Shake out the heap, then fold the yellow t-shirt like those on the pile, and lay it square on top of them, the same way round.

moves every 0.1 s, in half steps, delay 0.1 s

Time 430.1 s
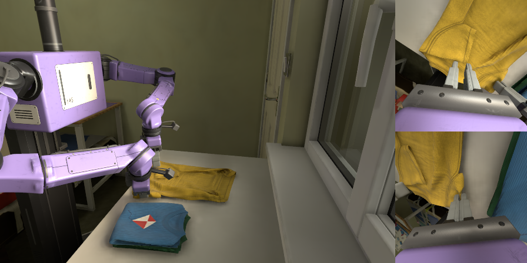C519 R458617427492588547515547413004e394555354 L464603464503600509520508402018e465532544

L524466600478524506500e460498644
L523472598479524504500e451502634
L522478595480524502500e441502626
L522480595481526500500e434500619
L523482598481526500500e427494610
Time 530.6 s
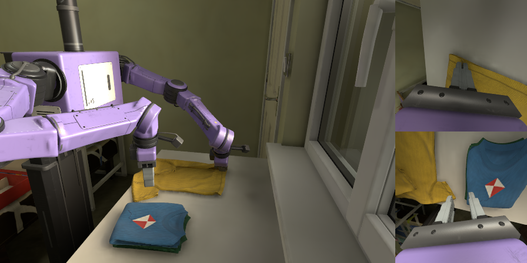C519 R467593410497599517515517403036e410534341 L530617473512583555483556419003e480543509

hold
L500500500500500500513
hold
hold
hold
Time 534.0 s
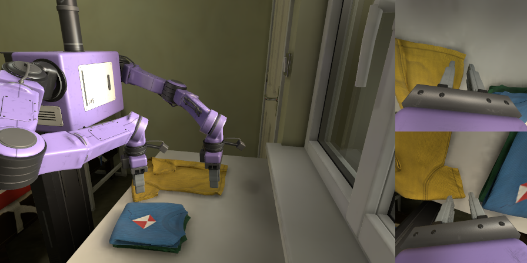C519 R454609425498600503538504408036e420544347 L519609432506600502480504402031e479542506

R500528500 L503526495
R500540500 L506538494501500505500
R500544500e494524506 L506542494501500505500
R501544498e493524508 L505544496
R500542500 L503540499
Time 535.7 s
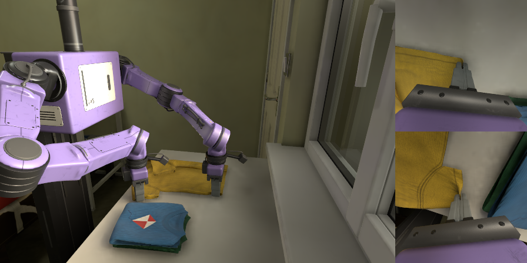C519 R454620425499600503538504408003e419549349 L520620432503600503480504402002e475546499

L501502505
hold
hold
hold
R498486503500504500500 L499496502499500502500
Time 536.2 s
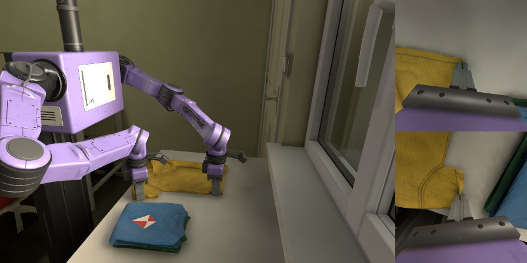C519 R454620426499600503538504408003e419549350 L520620432503600503480504402002e475546500

R499470506501508498500 L501490503497500501500
R502446513499514497500 L501482505495500501500
R504428521499520497500e521480503 L502478508493500500500
R507420532498524499500e537480513 L503474511492500502500
R507418539496528500500e552478522 L503472514489500503500e516502547
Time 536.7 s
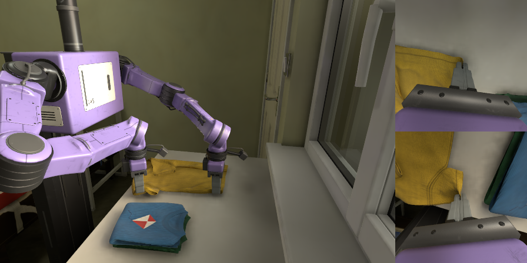C519 R454610429500600503529503404003e422546350 L520617433502600500480500402002e477545504

R510422550496530500500 L506472517486500503500
R511430560495532501500 L506474522485500505500
R513440568495534501500 L506476525484500504500
R514452574492536502500e587472566 L507478527482500503500
R514460578493536500500 L508482530481500505500
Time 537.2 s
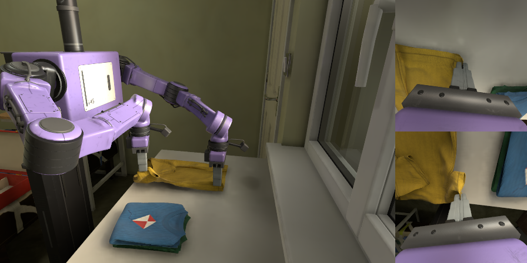C519 R456597440500600500507500400003e437540359 L521612437500600490480490403002e481545516

R515468584493538500500 L508484533479500504500
R517476589493538500500 L507488535478502506500
R518484590493538500500e569472595 L507490535478502506500
R518496590491538499500e561480601 L507496535478500506500
R518506590492538498500e551488602 L507502535477500507500
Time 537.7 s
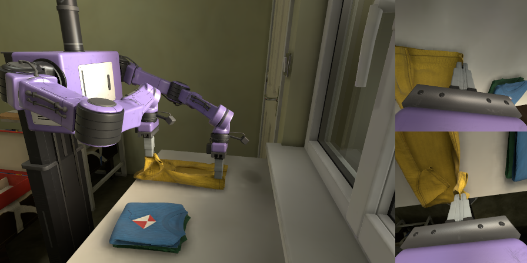C519 R460592457499600494482494402003e452534377 L523610444497597476480476405002e481547529

R518518587491538499500e542492605 L508508533477500507500
R517528585489538498500e533498604 L507512535477500507500
R516538579489538498500 L507514532477500507500
R514546571489536496500 L506518529477500507500e482528543
R513556564489536496500 L505520524478500506500e478532536
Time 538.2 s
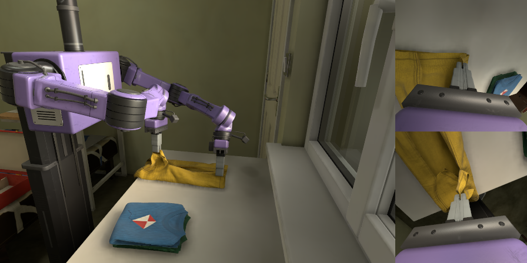C519 R463598474497599487457487411003e459534398 L524612451492592461482460410002e479551539

R511564556487534495500 L506520522479500504500
R510562546489530496500 L503520518482500503500
R506554534490524497500 L503516514485500502500
R504536521 L502510508
R501518510498508499500 L501506503
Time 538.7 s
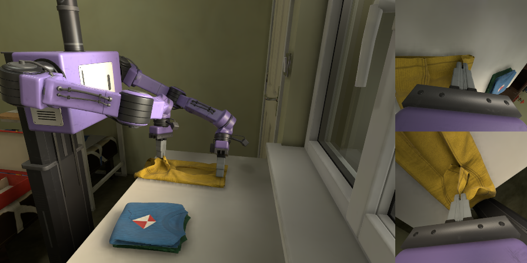C519 R465609483496598480441481422003e460537412 L525615454490586450483449416002e476556544

hold
R500502500
hold
hold
hold
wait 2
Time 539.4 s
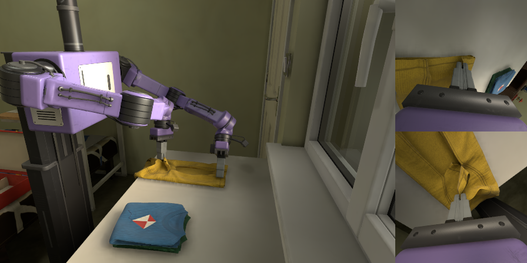C519 R465610483496598480440481423003e459537413 L525616454490586450483449416002e476556544

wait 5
R503506502493506500500e498506520 L499502502497500501500
R509514505486510501500 L501504503
R512520507478514501500 L501504505495500501500
R515522506475514499500 L501504505495500501500
R516524505475516499500 L501504505493500500500
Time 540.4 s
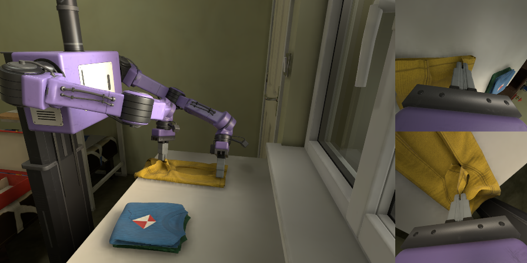C519 R467613484494595471435474428003e459538420 L525616455489585448483447417002e475557545

R514524504475516499500 L500504504493500500500
R509518501481512500500 L501502503495500501500
hold
R503502499
hold
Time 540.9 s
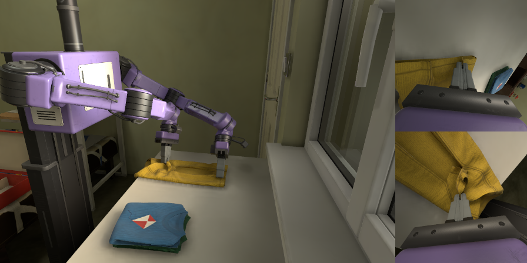C519 R468616484491591460430466437003e457538428 L525617455489583445483444419002e474558545

hold
hold
R495500504501492503500
R490500506500482507500
R486502508498476511500e493514508
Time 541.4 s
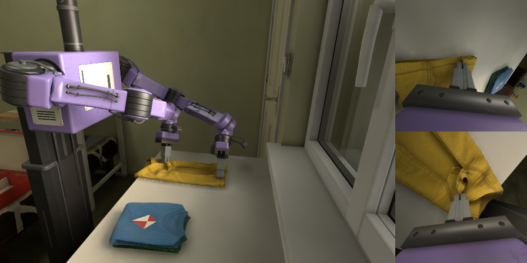C519 R468616485492591460433465434003e457538429 L525617455489583445483444419002e474558545

R486502508499474513500
R490502506499480509500 L500500500
hold
hold
hold
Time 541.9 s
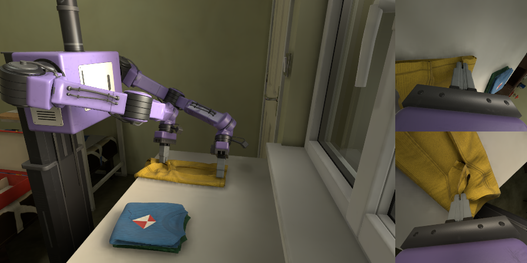C519 R466616486492591459443462427003e456540430 L525617455489583445483444419002e474558545

hold
R500500500500500500515 L500500500500500500513
hold
hold
hold
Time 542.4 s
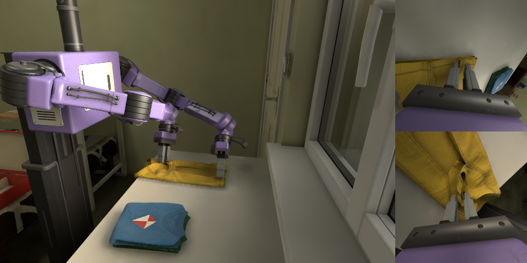C519 R466616486492591459444462427018e456540430 L525617455489583445483444419015e474558545

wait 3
Re496518495
Re492532493
R501492505 L500494504503500499500
R506480517504502498500e495514501 L502480515505500499500
R511462521512508496500 L506466529511494502500
R517444515521516492500 L509454540515484506500
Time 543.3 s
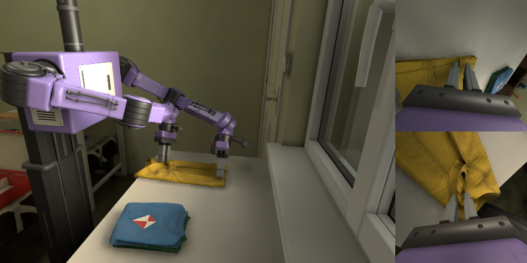C519 R467614487492591460443463427018e455544429 L525615456489584447483446418015e475556547

R523432497529522487500 L509450540519474511500
R528430480533526485500e525474408 L509452540522466513500
R531438467532528486500e517484401 L510460538523462516500
R531452460528528489500 L510470538523460516500
R530466450524530491500 L511478539520460517500e507476509
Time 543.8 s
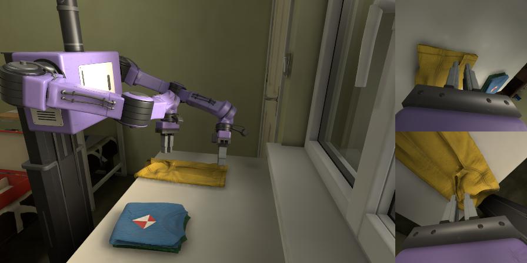C519 R472602485495598479430482431018e459539413 L527606464492590456504456410015e477549552

R529476440523532493500 L511482539518460517500e504482509
R528480430522532494500 L511484539518458517500
R527484420519532495500 L512486538516458516500
R521486429516526496500e478506408 L509490531515464514500
R513492452 L506494522
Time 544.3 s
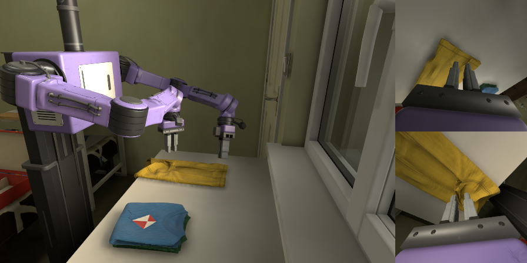C519 R477597472497600495416495446018e457539392 L530603472492593465534470411015e478544554

R506496478505508499500 L503496511504490505500
hold
hold
hold
R498500499
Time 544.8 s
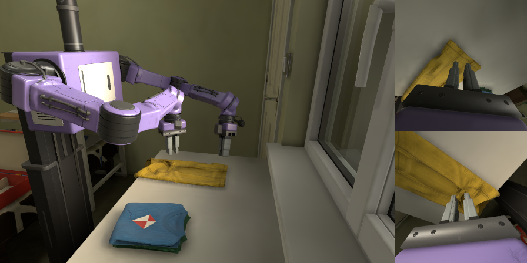C519 R479597468498600499413498451018e456540388 L530602474492594467541473413015e478544554

R503498483503506499522 L501500505503492502525
R513496459508516498500 L504498516508480507500
R523494434514524497500e466508424 L508496526512468512500
R531494421517530494500e456512413 L510494529514462515500
R535496418518532497500e453514416 L510494529516458516500
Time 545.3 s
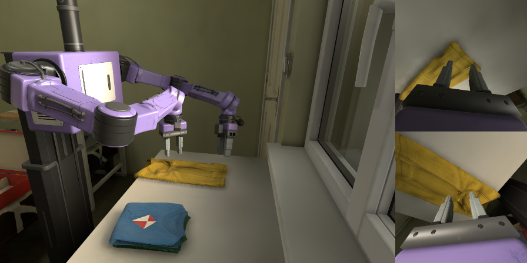C519 R481596462500600504409501458040e452541379 L531602477491595470551479417040e479542554

R538498420514534499500e458508430 L509498528514458515500
R541498427511536504500e464502443 L509500528515456514500
R547498430509536505500e470498456 L510502527513456513500
R550500432508536507500e473498463 L509504524513456513500
R553500431508536507500e478498471 L511504521513456513500
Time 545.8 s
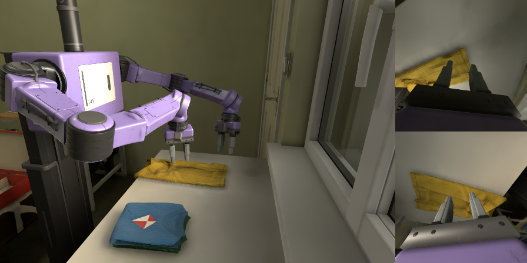C519 R489595447501599513402503481040e445542367 L533602483489597477575493434040e480539554

R550500436508534507500 L508506519512460512500
R544500449506530506500 L505506515510466511500
R532500466505522503500 L504504509508476507500
R518500481
L501500503
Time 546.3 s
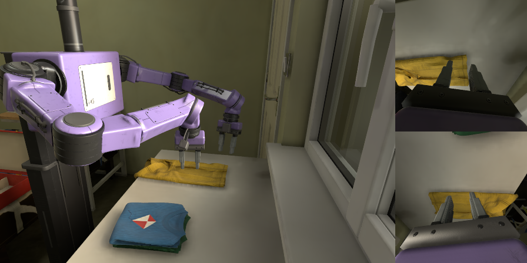C519 R498596437500598517400500502040e442541364 L534603486487597481589502454040e480538553

hold
hold
hold
R492500516499500502460
R482500534497502501500
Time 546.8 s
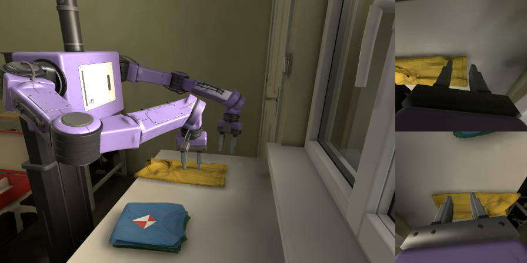C519 R498596436500598518400500503040e442541364 L534603486487597481589503455040e480538553

R469502560496504500500e520502526
R457504577494506499500e525506536
R450506587493506500500
R446508587493506500500
R446512582493506500500
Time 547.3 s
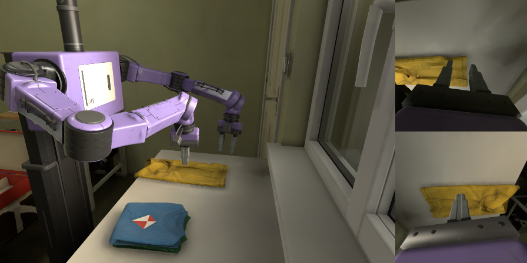C519 R490596450501599514400500507000e447541370 L534603486487597481589503455040e480538553

R446514579493506500500e529504550
R444516574493506500500e525506548
R445518569493506500500e522508548
R444520562494508499500e521506547
R443524557493508500500e517508545
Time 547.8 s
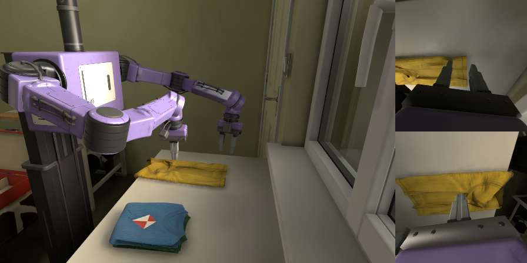C519 R479600465501600509401500511000e452542380 L534603486487597481589503455040e480538553

R439534552493508500500
R438548549495506501500
R446564540495506501500
R458572531e497540536
R473570519497504501500e492542525
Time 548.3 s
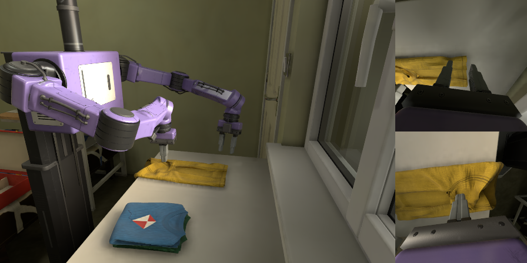C519 R468610474501600504401500516000e454545389 L534603486487597481589503455040e480538553

R485560510e489538514
R493540503
hold
hold
hold
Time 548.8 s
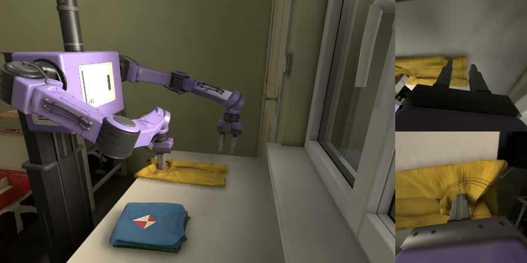C519 R467618475501600503401500517000e453550391 L534603486487597481589503455040e480538553

hold
R501500503500500500540
R502500508500500500540
R503500514500500500540
R503500518500500500540
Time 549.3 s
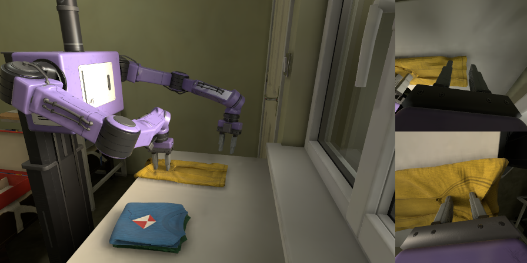C519 R467618476501600503401500517052e453550392 L534603486487597481589503455040e480538553

R502500520500500500534
R503500518
R502500515
R502498513
R502500508
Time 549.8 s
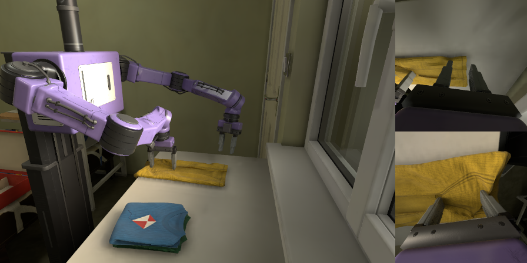C519 R467618479501600503401500517086e454550395 L534603486487597481589503455040e480538553

hold
hold
hold
R500478500e502494497
R501458498e506482494 L500500500500498500500
R505438496502500501500e509472489
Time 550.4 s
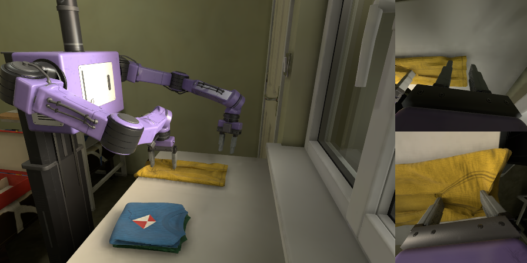C519 R468617480501600503401500517086e454550396 L534603486487597481589503455040e480538553

R512434488e509468482 L500500500502496501500
R526442471503500502500 L499502497502496501500
R541454455505502503500 L499502495502494501500
R535472460
R523486474
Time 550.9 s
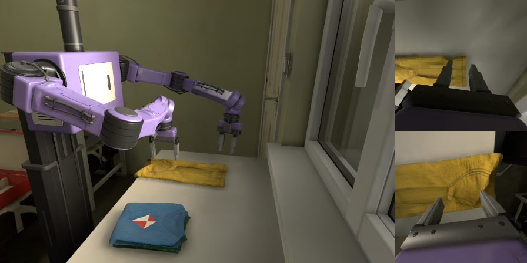C519 R472605475500600506402499517086e455544389 L534603485487597482591504458040e481538553

R509496489502500501500
hold
hold
R500500500
R505498496500500500460 L501500498
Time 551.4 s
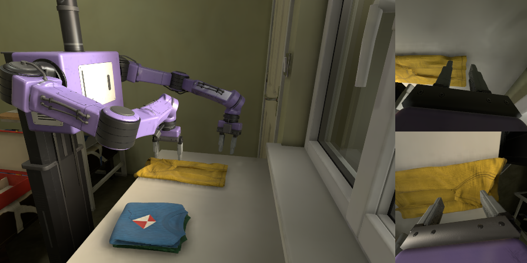C519 R474604473499600507402498517086e455543388 L534603485488598482591504459040e481538553

R531492472502500501460e492502479 L500502496502496501500
R561488445505502503460e485498459 L500506493502494501500
R585486427507502504484e483500455 L499508490503492502500
R598490426508502502500e485500463 L498510487503492502500
R600494438508502502500e491502480 L498510487503490502500
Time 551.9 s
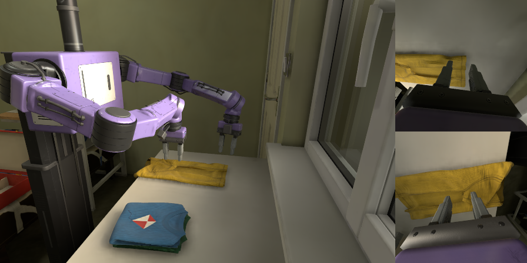C519 R483602465498600509402496518041e452543382 L534604484487598482592505462040e481538551

R600500453508502502500e498504499 L498510487503488502500
R600506462507502504500e503506514 L497512489503488502500
R600510464505502503500e507504523 L497512489503486502500
R602516466506502501500e512508535 L498514487503486502500
R601522467506502501500e514508543 L498516485502486504500
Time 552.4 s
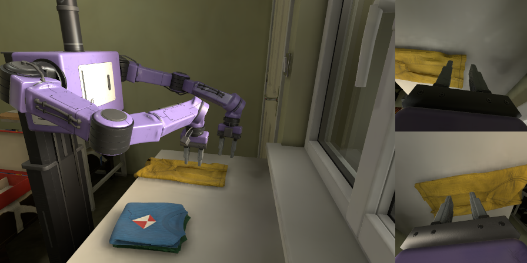C519 R503603456495599514402492519041e453544384 L534607482487598484595507469040e482538548

R603530468506502501500e516508556 L498516485502486504500
R602534470506502501500e519504570 L498516485502488504500
R590532474e519500574 L497514486503488502500
R571528482504502500500 L497512489503492502500
R544518489 L498508492502494501500
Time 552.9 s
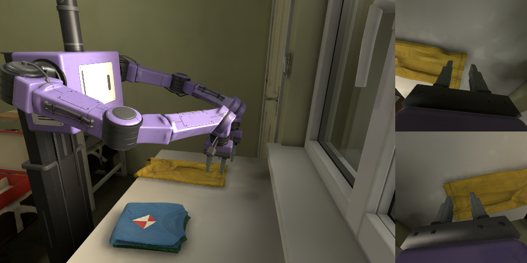C519 R523609450493598518402489519041e456545397 L533610479486598485597510478040e482539545

R522510494
hold
hold
hold
hold
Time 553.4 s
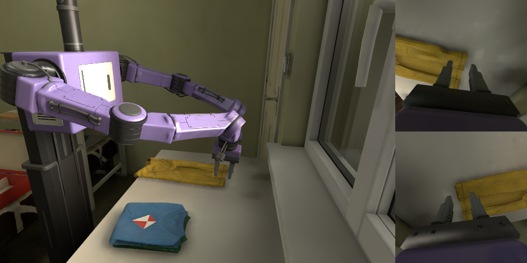C519 R527611449493598519403489520041e457544401 L533611478486598485597510480040e482539544

R502512501497500501500 L500510500503500499500
R503522499495500501500 L501522498504500500500e499514486
R503532499 L501532498505500499500e500518481
R503536499495500501500 L503536499505500499500e497522482
R501538498 L503536499e499516483
R500536500 L501536498e498516485
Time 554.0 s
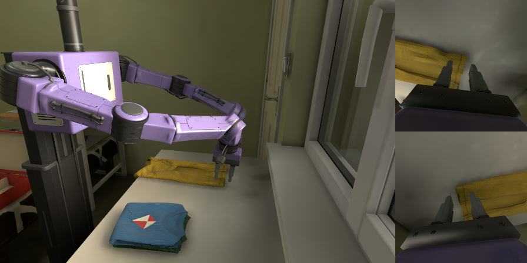C519 R528615449492598517403489520041e457545406 L533615478487598488597511480040e482542541

R500526500 L502526501
R500516500
L500506500
hold
hold
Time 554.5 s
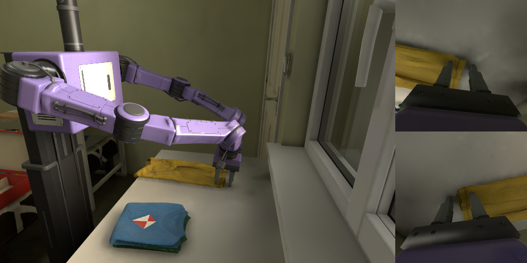C519 R528620449492598516403489520041e457546408 L534619478487598488597511480040e482544540

hold
R500500500500500500460 L500500500500500500460
hold
hold
hold
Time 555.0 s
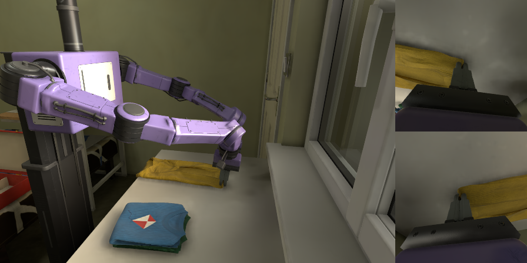C519 R528619449492598516403489520004e457546408 L534619478487598488597510480003e482544540

hold
R501504498
L500504500
hold
L500506500
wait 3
R500492500499500497500 L500492500499500497500
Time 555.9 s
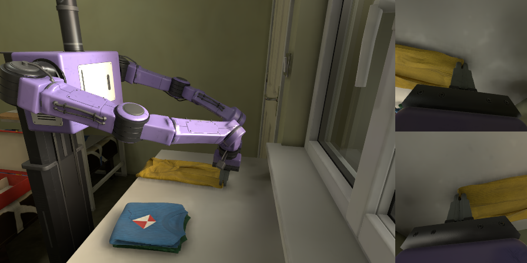C519 R528619449492598516403489520004e457546408 L534619478487598488598510480003e482544540

R497478501499500495500 L497480501499500495500
R497468501498500492500 L496470500500500493500
R495464501498500492500 L495466501500500493500
R495472501 L496472500499502495500
R496482500
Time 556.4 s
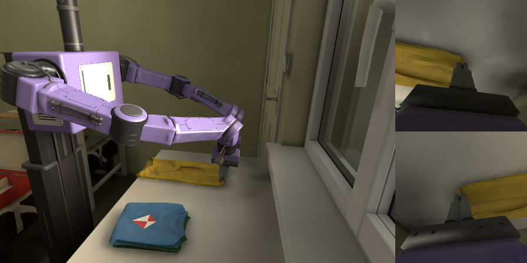C519 R527614449497599515402494520004e457545401 L533614478491599488598506480003e482541545

hold
L500498500500500500500
hold
hold
R495486501499500495500 L495486501499500497500
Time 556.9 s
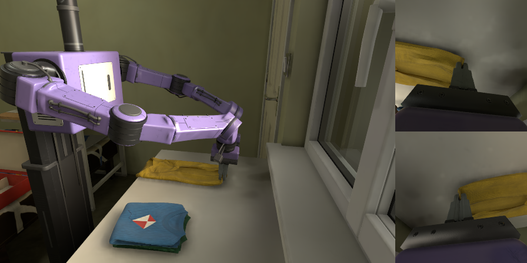C519 R527613449497599515402494520004e457545400 L533614478492599487598506480003e482540545

R491470504498500492500e494498466 L489470503498500492500
R481448505497500486500e492492444 L478448506498500487500
R468434507497500482500e491488434 L468432507496500484500
R458426508496500479500e485480424 L457426509496500479500e481472570
R448428509495500476500e483478427 L450428510495500476500e476474574
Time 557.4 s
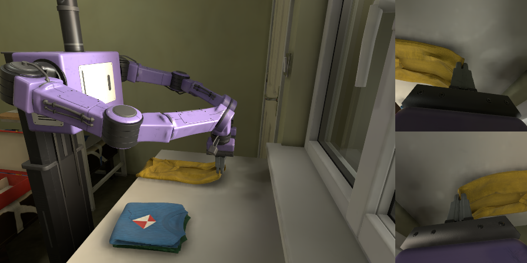C519 R524606450505599513402502520004e456544392 L530606479499599486598498480003e481537552

R442432512495500474500 L443434510495500474500
R436440513493500473500 L439440512493500473500
R442452512494500475500 L442450512494500475500
R450464510495500481500 L450462510495500481500
R468478507 L466478506
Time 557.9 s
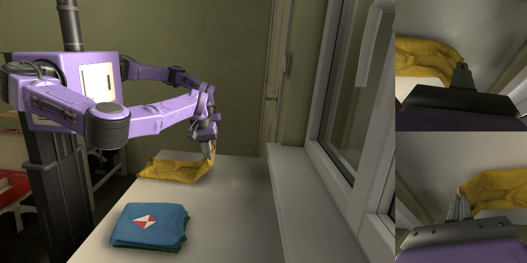C519 R512593452524597509404522520004e452538378 L517593481518597482596478481003e475531568

hold
hold
hold
hold
hold
R498500499501500498500 B497500500
